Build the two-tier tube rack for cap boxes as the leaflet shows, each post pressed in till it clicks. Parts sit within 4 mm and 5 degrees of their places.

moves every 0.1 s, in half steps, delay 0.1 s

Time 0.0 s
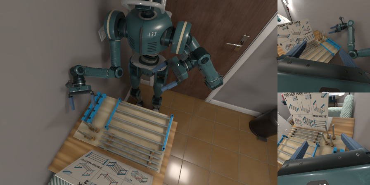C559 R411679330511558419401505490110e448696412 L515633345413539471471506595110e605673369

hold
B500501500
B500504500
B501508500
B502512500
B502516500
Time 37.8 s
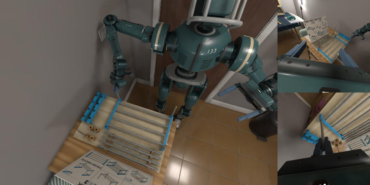C559 R451695367470593476560499420009e450626452 L586633309413539470470506595110e676673334

R500510500
R500510500
R500510500
R500512500
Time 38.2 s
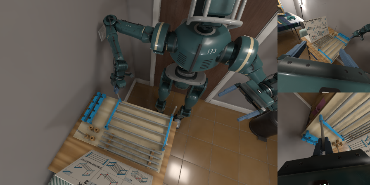C559 R451697367470593476560499420009e450626451 L586633309413539470470506595110e676673334

R500512500
R500512500
R500514500
R498518499
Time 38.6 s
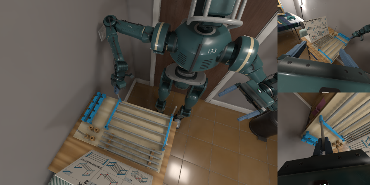C559 R451698367470592476560499420009e450627451 L586633309413539470470506595110e676673334

R498522499
R498502499
hold
hold
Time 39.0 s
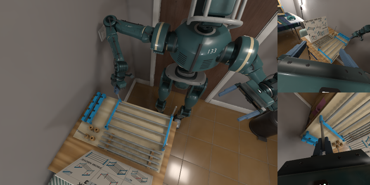C559 R451699367470592476560499420009e450627451 L586633309413539470470506595110e676673334

hold
hold
hold
R500502500501500498519
hold
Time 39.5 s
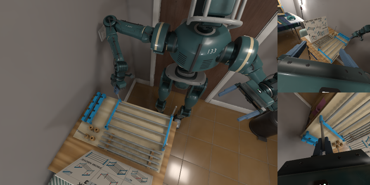C559 R451699367470593476560499420012e450627451 L586633309413539470470506595110e676673334

hold
R500500500500500500500
R500496500
R502480501
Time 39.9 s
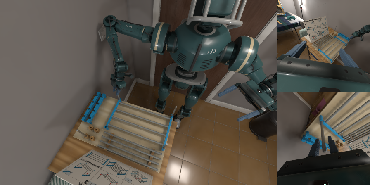C559 R451699367470593477560499420028e450627451 L586633309413539470470506595110e676673334

R504460502
R505438504
R500426500
R485436480499498502500
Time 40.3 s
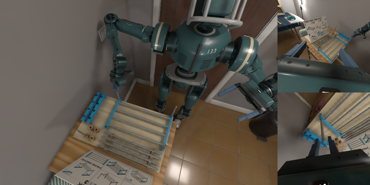C559 R451686367470593476560499420028e451625453 L586633309413539470470506595110e676673334

R465454456
R449478433498496504500
R438496419496496505500
R435502417496496505500
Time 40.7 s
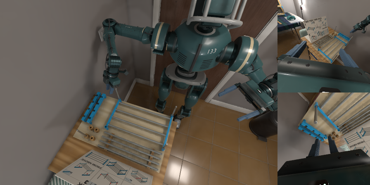C559 R443680356469592475562499421028e448629447 L586633309413539470470506595110e676673334

R435504415496494505500
R435504415495494506500
R435504417495496506500
R435502417495496506500e496524428
